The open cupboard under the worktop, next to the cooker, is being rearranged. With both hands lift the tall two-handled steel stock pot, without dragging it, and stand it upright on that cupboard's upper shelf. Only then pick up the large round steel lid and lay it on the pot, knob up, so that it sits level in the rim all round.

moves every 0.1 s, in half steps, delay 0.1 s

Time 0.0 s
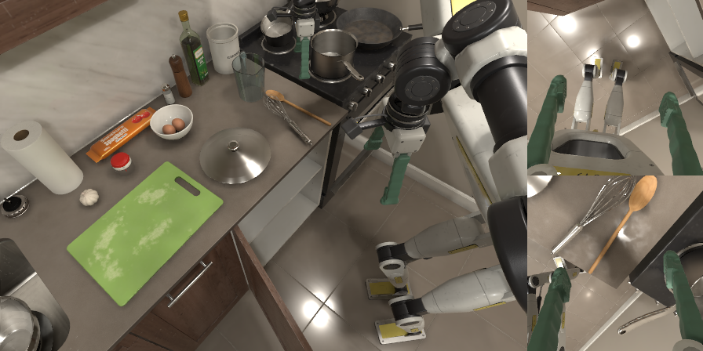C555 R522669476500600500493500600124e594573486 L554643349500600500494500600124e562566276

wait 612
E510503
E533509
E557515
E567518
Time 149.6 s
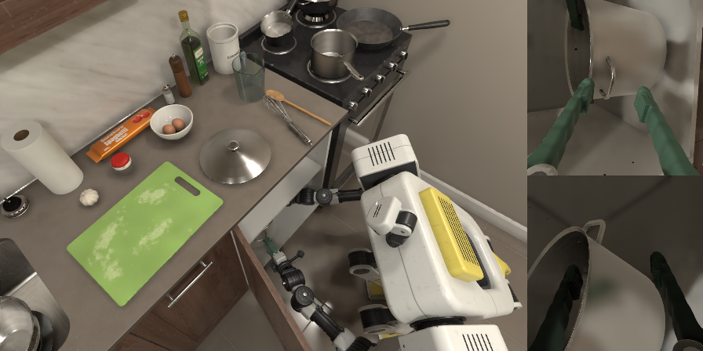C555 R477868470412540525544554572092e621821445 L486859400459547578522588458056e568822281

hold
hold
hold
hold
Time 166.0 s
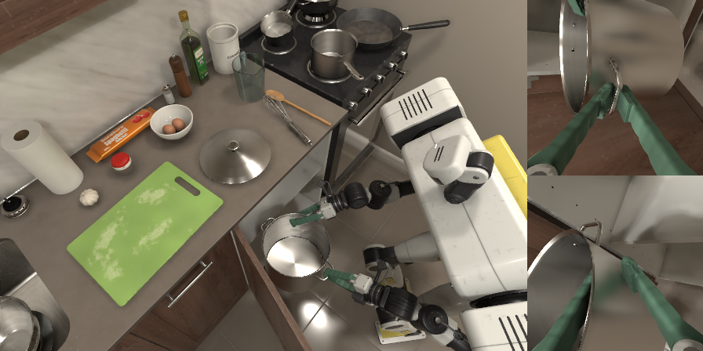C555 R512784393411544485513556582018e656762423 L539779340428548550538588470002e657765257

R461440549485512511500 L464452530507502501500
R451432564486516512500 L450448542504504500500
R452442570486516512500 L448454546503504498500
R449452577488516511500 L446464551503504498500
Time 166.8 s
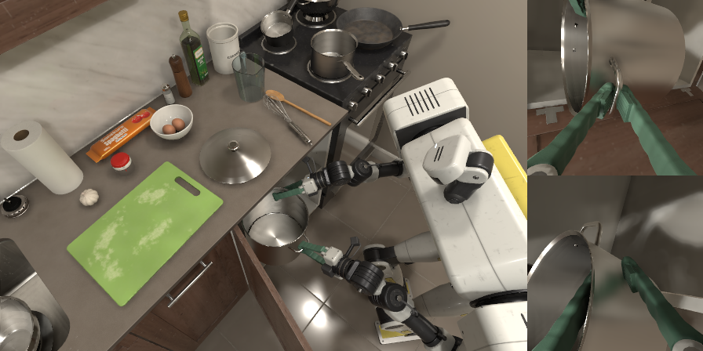C555 R495772417410543493522558579019e639767442 L517768362433547558534588468002e627774274

R444486580490514510500 L437494551504502500500e419498527
R442488581490514510500 L437494551503502498500e411494518
R442488581490512510500 L436494550503502498500e421488531
R443486583492512509500 L436494550505502497500e430484539
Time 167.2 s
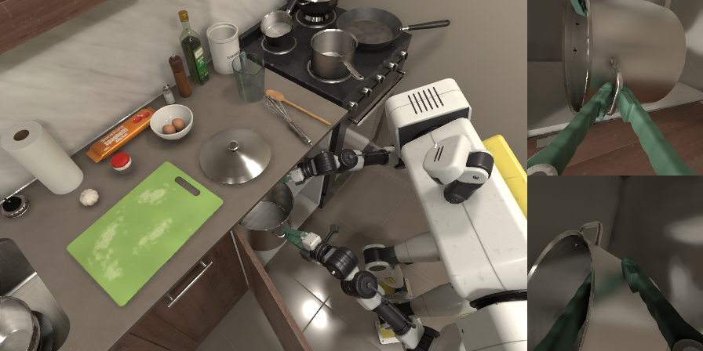C555 R484773432410543498526559577019e628765455 L502768376436546562531589466002e608774281

R445486582492512509500 L436494550505502497500e420480525
R444486580492512509500 L435492548503502496500e420476525
R445486577491512512500 L438494544503500496500
R459494562491510512500 L457500529503498498500
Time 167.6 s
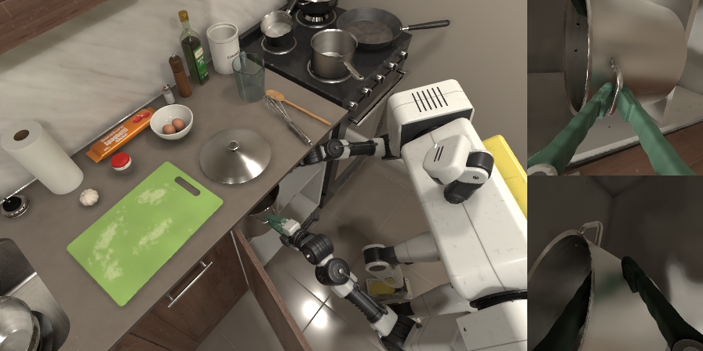C555 R473773446410543503530558575019e618762463 L488768390440546565530589465002e589769288

R477502541492508511500 L475510509
R488508523 L492516493503496496500
R493510516 L498518488
R495508516 L499516487
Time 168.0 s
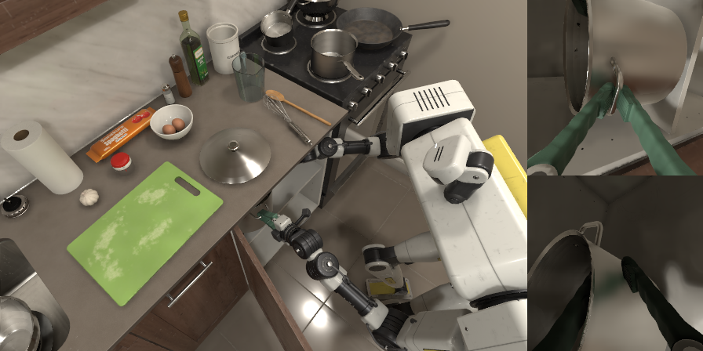C555 R468777451410543504531559575019e614762464 L483772395440546566529589464002e583766292

R497502515 L502510487
R495504516491506508500 L500508488
hold
hold
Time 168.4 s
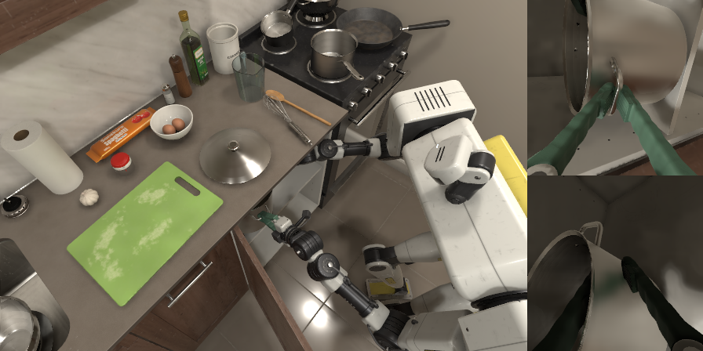C555 R468778451409542504531558575019e614763463 L483773394440545566528589465002e584767291

hold
R494510517491506508540 L500506488502496495540
R494510517491506508540 L500506488502496495540
R495510516491506508540 L500506491502496495540
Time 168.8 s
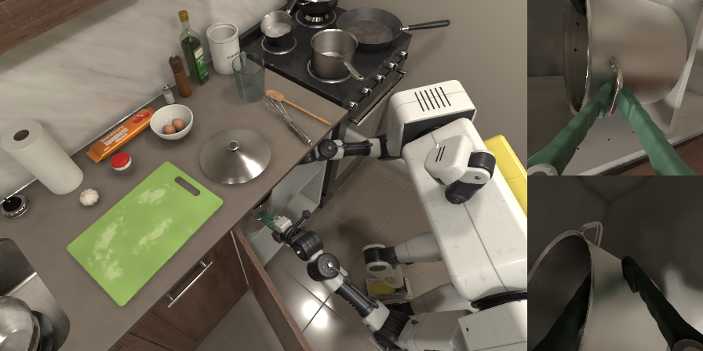C555 R468778451409542505531559575024e614763463 L483774394440546566529589465008e584767291

R498506505492502507540 L502500499503498496536
R501502502496502505540
R500500500497500504537 L500498500500500500500
hold
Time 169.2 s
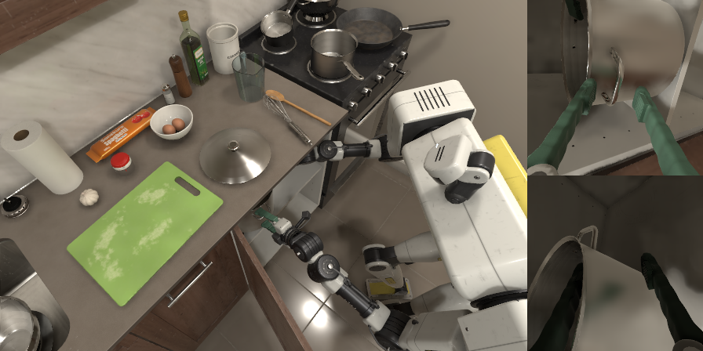C555 R468779453408539505531562572083e615764462 L483774393440546565531589466050e585767291

hold
hold
hold
hold
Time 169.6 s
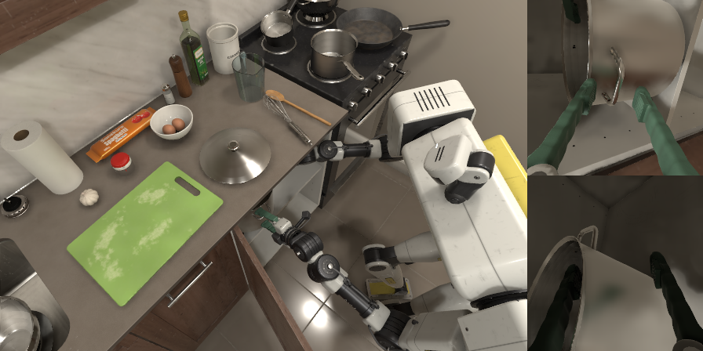C555 R468779453408539505530563572092e616764462 L483774393440546565531589466050e584767291

hold
R500488500511502499500 L515488482
R503476501521502500500 L532474463500500500540
R506466499521502504500 L538472458500500500540
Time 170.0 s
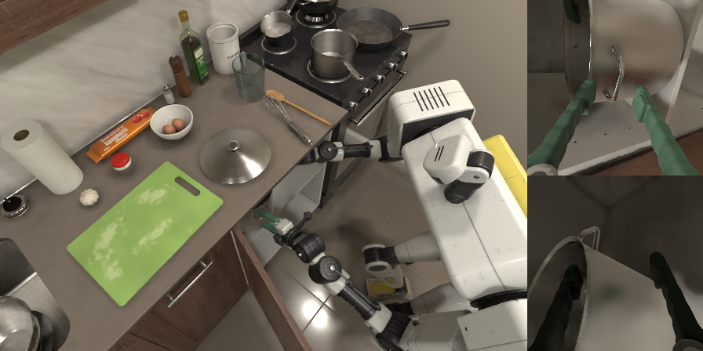C555 R468776453408539508531557576092e615764461 L487771389440546565531589466050e587769288

R511464499519502510500 L534474462497502504540e529512479
R513466499519502513500 L522482478492508511540e511506478
R513464499518500515500 L509490492485516518540
R513464499518500515500 L503492498481518522500
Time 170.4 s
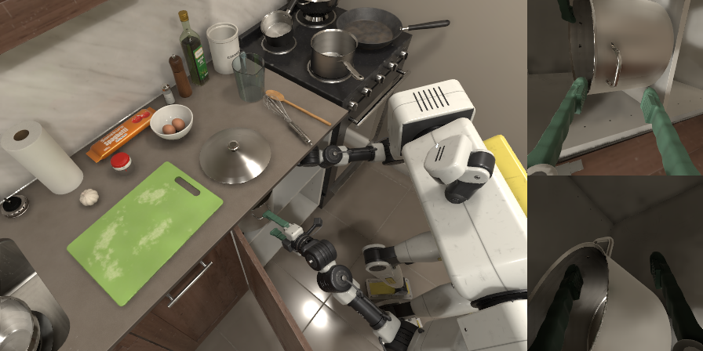C555 R471768453405529514527548583092e619765458 L492767384440545566522589459088e589770283

R516466496520502514532 L502492499482518524500
R523474485517500513500 L503492498483518523500
R531484473514498513500 L503494498482518521500
R539494464513498511500 L503494498481518522500
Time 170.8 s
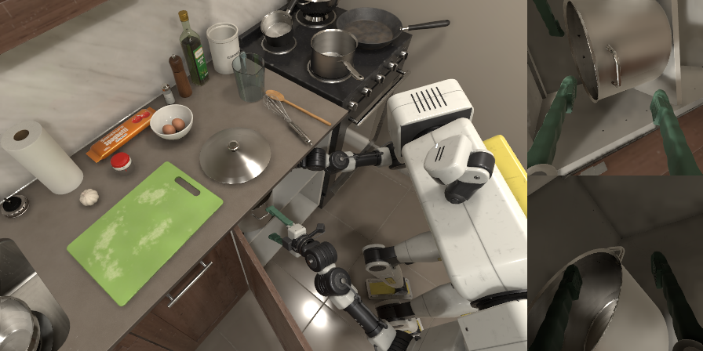C555 R475763451403519516523540589099e623766455 L492766383441544568502585447100e585769277

R545500458514496508500 L505494497481520522500
R549504456513496507500 L504492495482520524500
R549506456513498507500 L503494498482518524500
R549506456512498505500 L503494498482516521500
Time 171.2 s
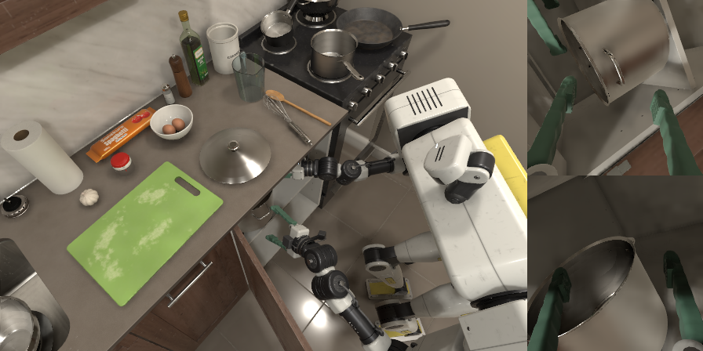C555 R485763442402512515518532593124e634766448 L493764383443544569479574436100e579767271

R547506457511498503500 L505494497482518521500
R550510458513500502500 L504492495482518524500
R551512460513500499500 L504494495482518524500e479488480
R550516463514500497500 L504494495481518522500
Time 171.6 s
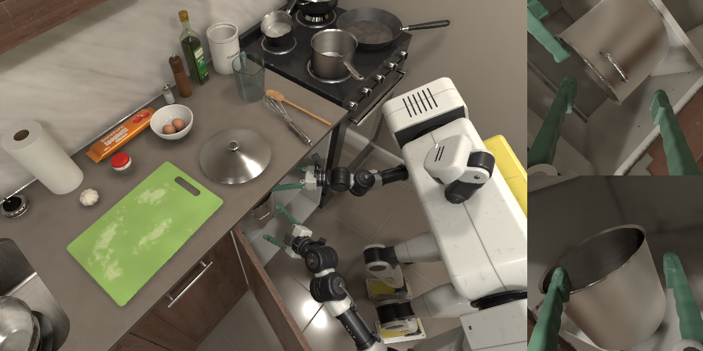C555 R498765431402509516517522596124e648764438 L494763382444544571456556430100e572763264

R551520464513500495500 L503494496481518522500
R550520463512500493500 L503494496483518523500
R551520464513500490500 L503494494483518523500
R554518465511500487500 L505496493481516522500
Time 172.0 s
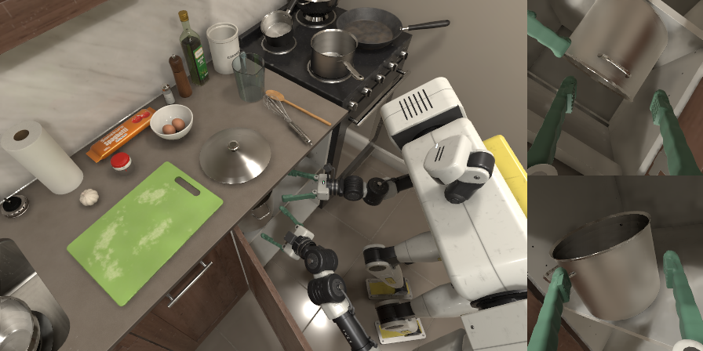C555 R508769424402512517518513597124e656761432 L495762381446544572440539430100e568761261

R555516467510500485500e544474473 L504494495481516522500
R556514469509500483500 L504496495481518522500
R556510469506498483500 L503496494482518524500
R557506468503498480500 L503496494482518524500
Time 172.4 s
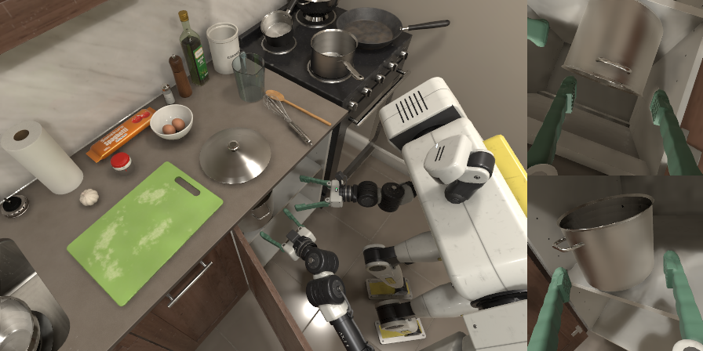C555 R520773417404523518519503598124e666755425 L496760380447545572426517435100e563757256

R554502470501498481500 L503496494482516521500
R532500484500498488500 L503496496489510513500
hold
hold
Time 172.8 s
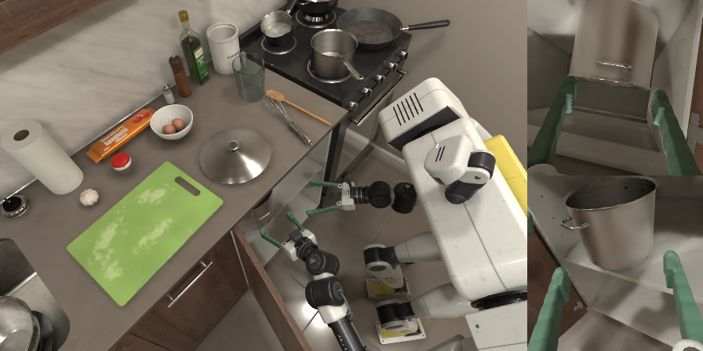C555 R529773412407533516518500598124e675748419 L497760379448545572419500441100e560753252

hold
hold
R500494500 L500502500
R500488500e503488489 Le510494501
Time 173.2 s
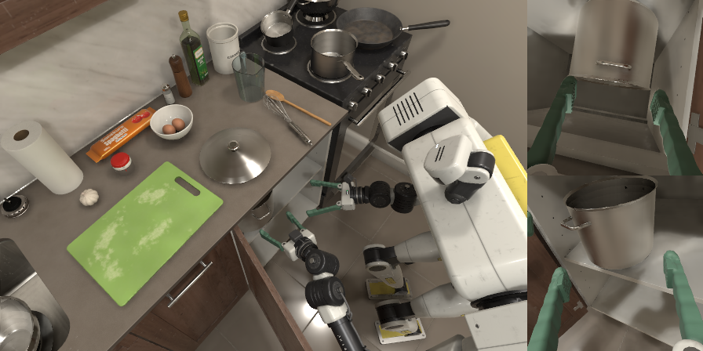C555 R529773412407533516517500598124e675748419 L497760379448545572419501441100e560753252

R500480500e504478486 L500502500e516486500
R502474499e503474489 Le520478498
R500470500e502472492 Le519474496
R500464500e502468492 Le519468496
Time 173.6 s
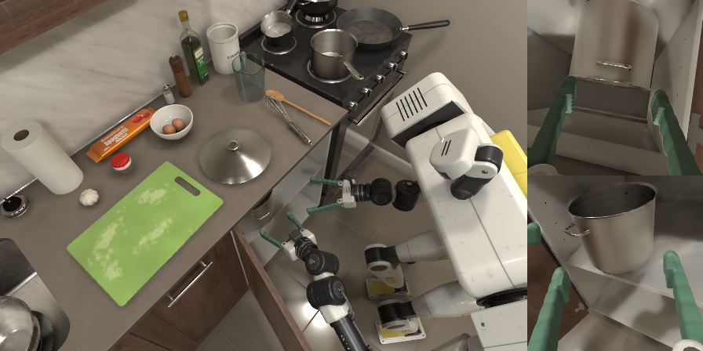C555 R529768412407533516518500598124e675745417 L497760379448545572419501441100e562750252

R500462500e502466492 Le520468498
R500462500e502466492 Le520468498
R500464500e502468492 Le518468499
R500468500e502470492 Le514472501
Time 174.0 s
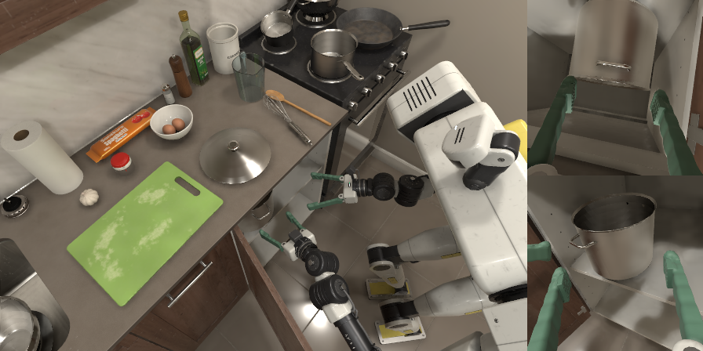C555 R529759412407533516518500598124e676737415 L497760379448545572419501441100e566743252

R500472500e502474492 L500500500e512476500
R500478500e502480492 L500498500e510480501
R500484500e501484493 Le505486502
Re502492495
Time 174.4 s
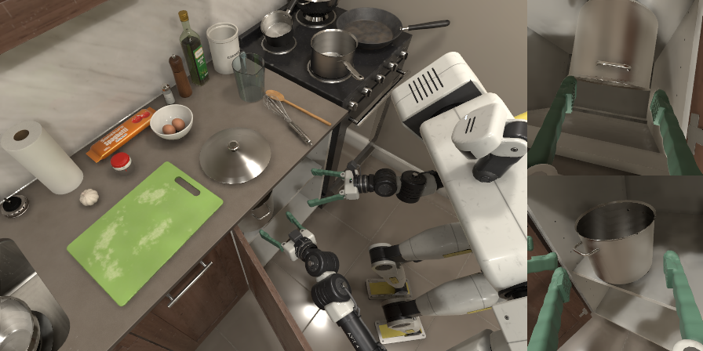C555 R529754412407533516517500598124e676732413 L497760379448545572419501441100e569737252

hold
hold
hold
L504482503509498488484
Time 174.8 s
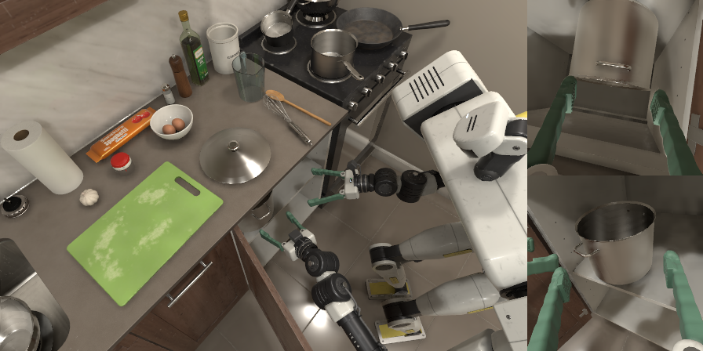C555 R529753412407533516518500598124e676731412 L497760379448545572419501441100e569737252

L510466506518498476500
L511462508521498472500
L510462506521498472500
L512464505520498470500
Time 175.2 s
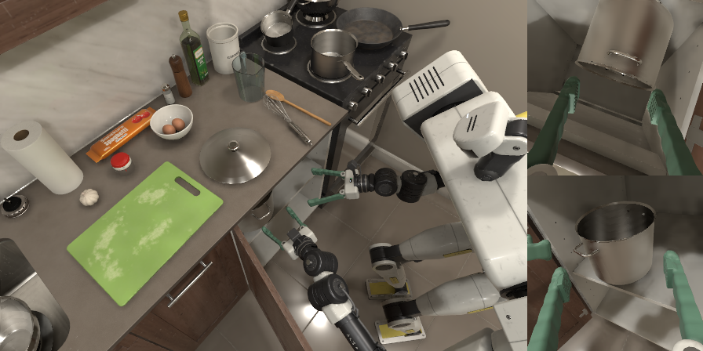C555 R529753412407533516517500598124e677731412 L499753380454544577422522441086e569736253

L511466503519496469500
L509466504516496468500
L509466504515496469500
L509466504515494469500
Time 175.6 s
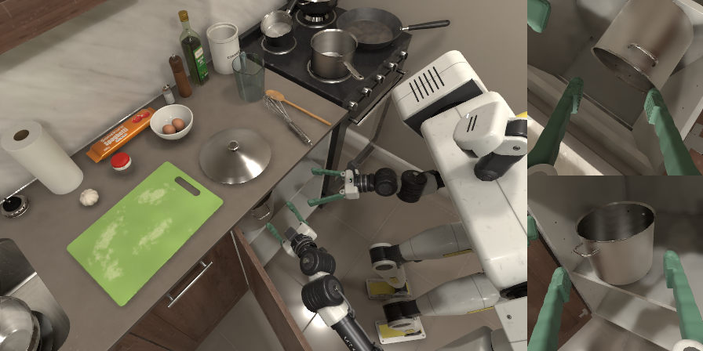C555 R529753412407533516517500598124e676731412 L501745381462543582432547444084e567735254

L511468503515494469500
L510470501514494467500
L507472501512492468500
L505470502512492468500
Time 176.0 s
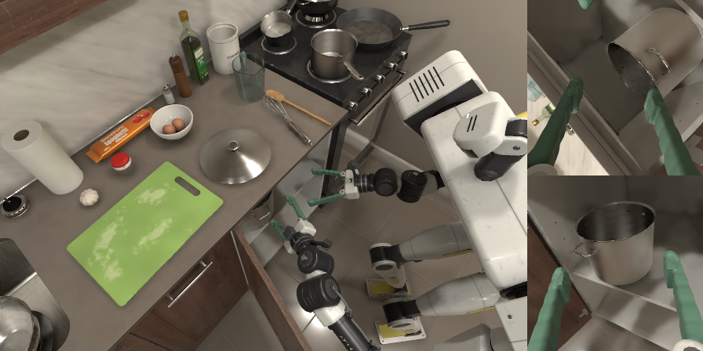C555 R529753412407533516517500598124e676731412 L503739381468542585450568447084e565734256

L506472503511492466500
L506472503509490467500
L504474503509488467500
L504474503509488467500
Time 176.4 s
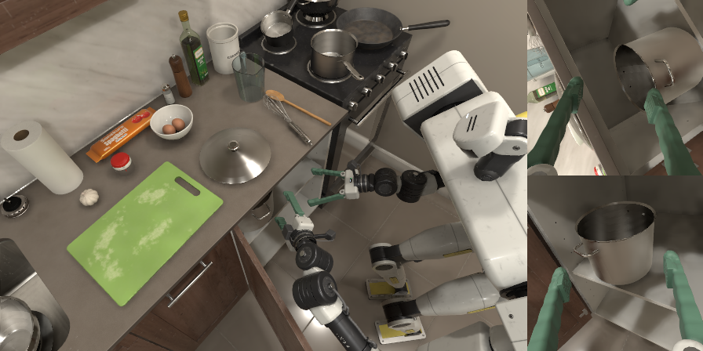C555 R529753412407533516517500598124e677731412 L504732382472543586476584451084e562732259

L504476503507488468500
L502476503507488468500
L500476504507486468500
L498478505506486469500
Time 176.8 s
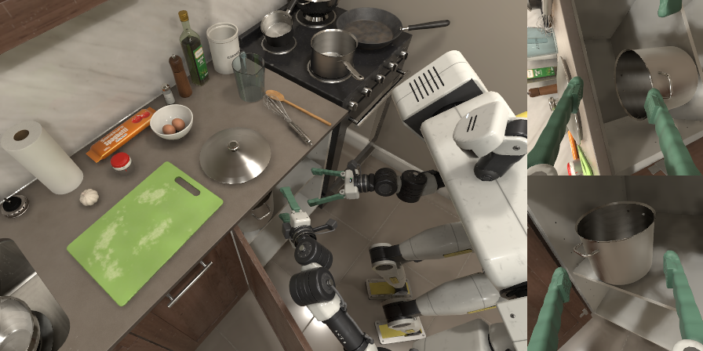C555 R529753412407533516517500598124e677731412 L505727382475544586499589455084e560731261

L497478504506484469500
L497478504506484469500
L498478505506484469500
L494480506507482471500e491492526
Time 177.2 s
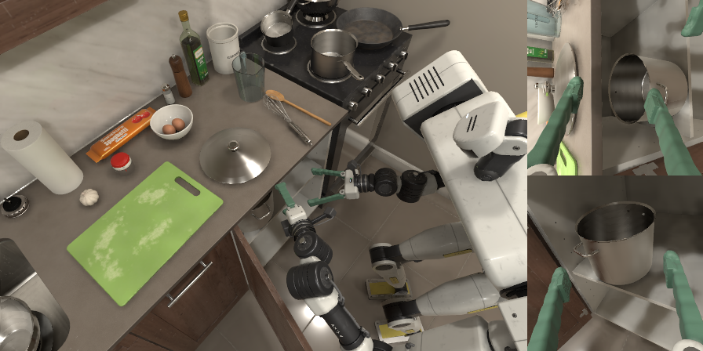C555 R529753412407533516518500598124e677731412 L505722383475546585525588460084e556729265

L492480507507480471500
L492480507505480472500
L492480507505478472500e478480510
L491478508506478474500e475474500
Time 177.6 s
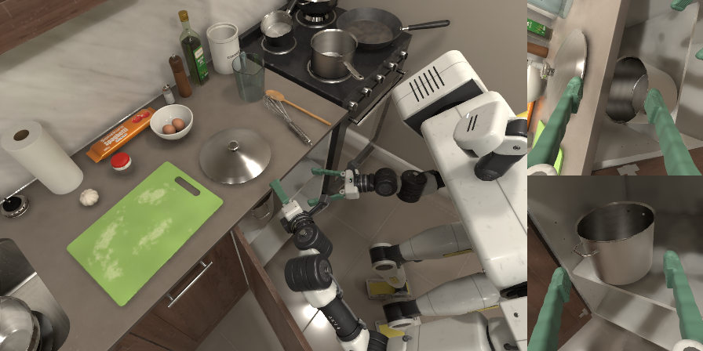C555 R529753412407533516518500598124e677730412 L503718385472547584550582470084e554727270

L488480507507476475500e480478505
L486480508507476475500
L486480508507476475500e482480513
L483478510508474477500e478472506
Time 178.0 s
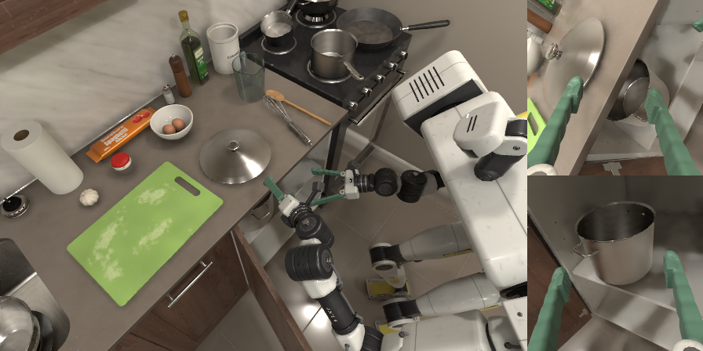C555 R529753412407533516517500598124e676731412 L500713386466549580571569487084e549721273

L483480510509472479500e482478513
L481480511508472482500e489486525
L478480510508472482500
L476478511509470483500
